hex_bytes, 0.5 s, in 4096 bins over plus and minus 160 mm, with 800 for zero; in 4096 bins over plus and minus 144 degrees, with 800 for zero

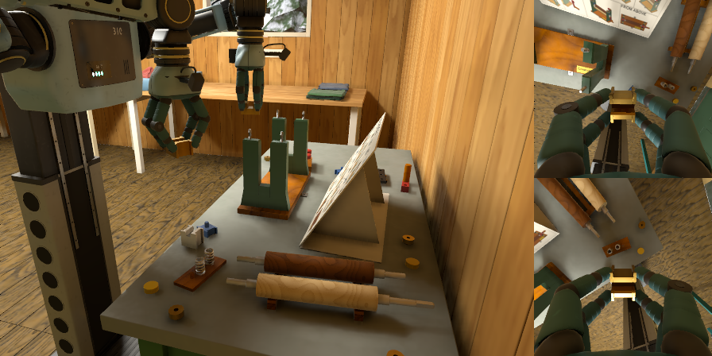R -160 181 662, 0 100 0, -77 0 -64, 27, tips 19 -21 130, 19 22 131, -19 22 130, -19 -22 130. L -38 151 896, 0 100 0, -8 0 -100, 27, tips 19 22 130, 19 -22 131, -19 -22 131, -19 22 131. Base. Camera 481, 0 36 93, 100 -1 0

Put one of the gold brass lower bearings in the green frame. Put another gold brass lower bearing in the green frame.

7E17C37FA7FD802800E4D8008008008008008008008008008008008008157BD80B7FD7FF800E2C800800800800800800800800800800800800744EE17CD
